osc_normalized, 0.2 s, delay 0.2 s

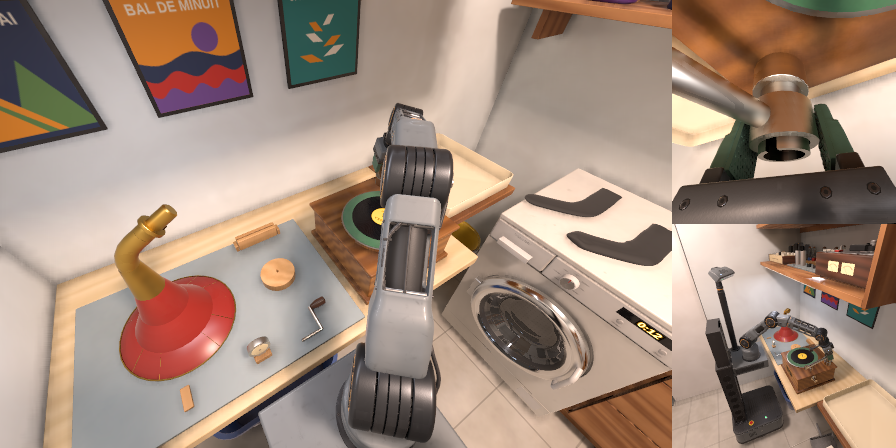R 555 -396 222, 36 -12 -92, 28 96 -1, 56. Base. Camera 9 124 714, 59 -36 -72, -52 -85 0

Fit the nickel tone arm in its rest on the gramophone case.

[-0.003, -0.002, -0.030, 0.000, 0.000, 0.000, 0.03, 0.000, 0.000, 0.000]
